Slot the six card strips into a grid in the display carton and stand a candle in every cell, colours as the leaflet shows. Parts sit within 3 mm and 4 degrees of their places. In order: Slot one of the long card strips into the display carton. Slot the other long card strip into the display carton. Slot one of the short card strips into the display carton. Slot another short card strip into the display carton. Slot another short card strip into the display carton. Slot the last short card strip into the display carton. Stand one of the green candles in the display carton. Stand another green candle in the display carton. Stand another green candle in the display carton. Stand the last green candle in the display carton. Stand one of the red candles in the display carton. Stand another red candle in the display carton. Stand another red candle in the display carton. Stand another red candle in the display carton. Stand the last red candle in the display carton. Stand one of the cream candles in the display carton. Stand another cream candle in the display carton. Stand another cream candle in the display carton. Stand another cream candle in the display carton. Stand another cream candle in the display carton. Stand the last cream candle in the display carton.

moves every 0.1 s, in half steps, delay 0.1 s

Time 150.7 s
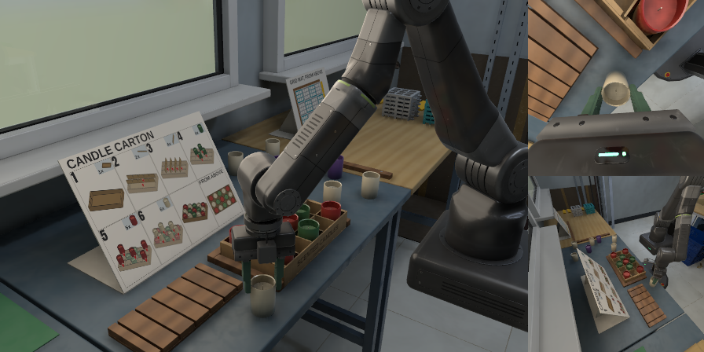C524 R495641438500600500598500518048e548506442

R503420507
R502418529
R499430555
R497454577
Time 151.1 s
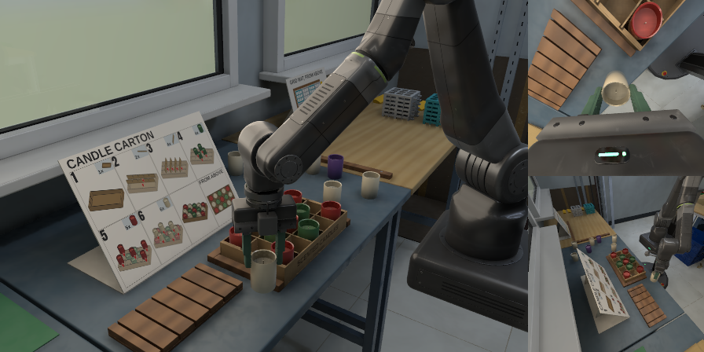C524 R495626440500600500598500518048e558499447

R498478593
R499494598
R497500595
R498502583
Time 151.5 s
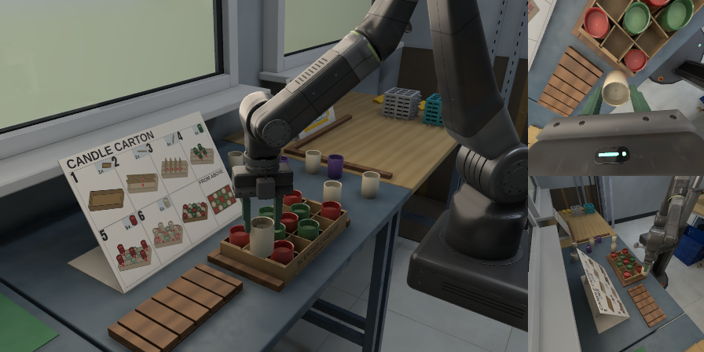C524 R495620459500600499598500518048e560496457

R501502569
R501500547
R502500529
R502500513
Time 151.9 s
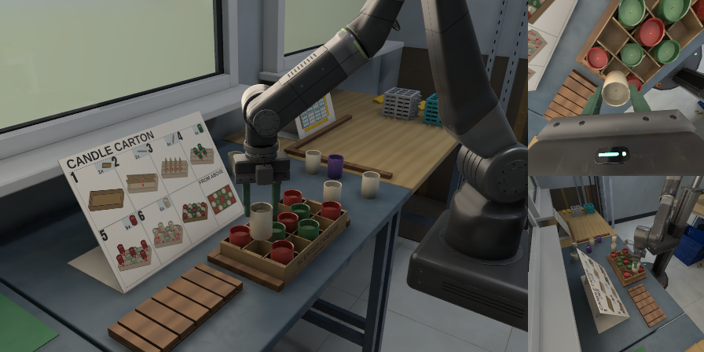C524 R494621474500600500598500518048e558496464

hold
hold
hold
R502512500
R502526500
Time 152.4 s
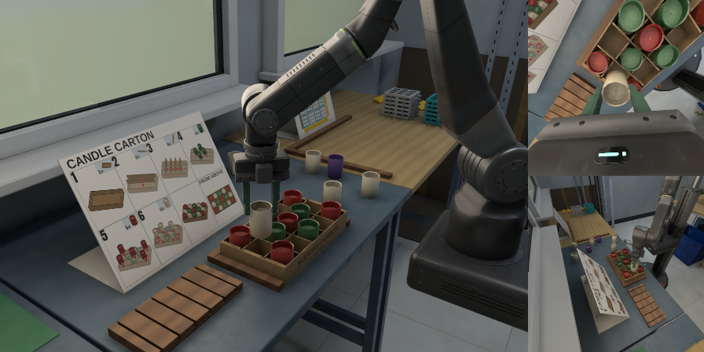C524 R494621476500600500598500518048e558496465

R502536500
R504536501
R504538501
R502538500
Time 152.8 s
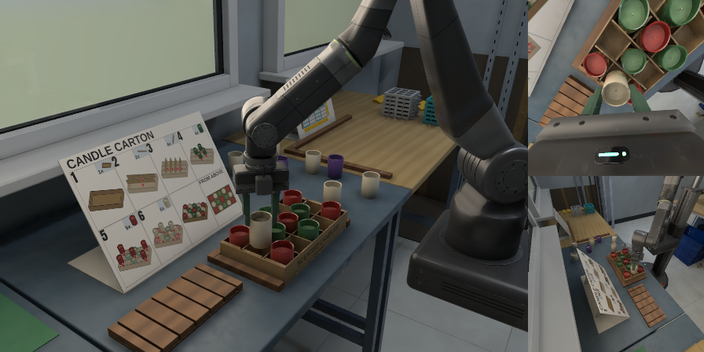C524 R494628476500600500598500518048e553499464

R502542500
R502542500
R502534500
R502520500
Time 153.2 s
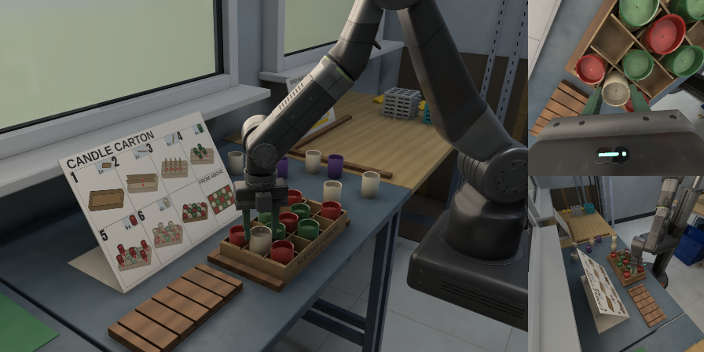C524 R494638476500600500598500518048e546504464

R504508501
hold
hold
R502500500500500500516
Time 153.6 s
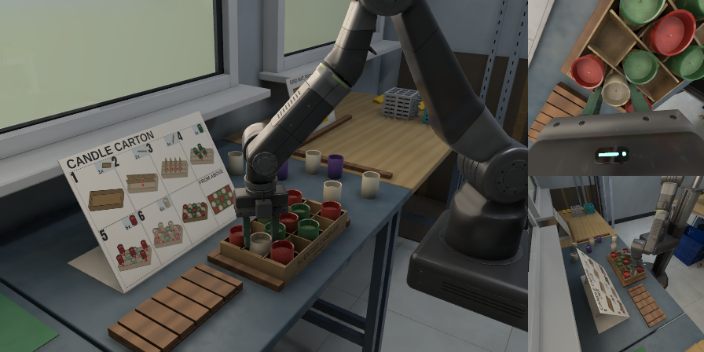C524 R494641476500600500598500518048e544505463

hold
hold
hold
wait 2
R502490500
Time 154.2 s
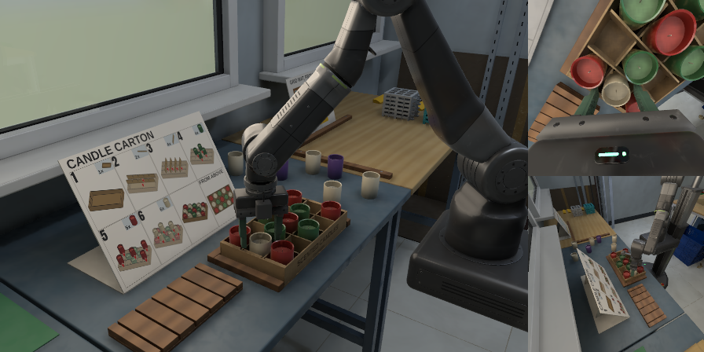C524 R494641476500600500598500518064e544506463

R502474500
R503452507
R502428519
R500430543
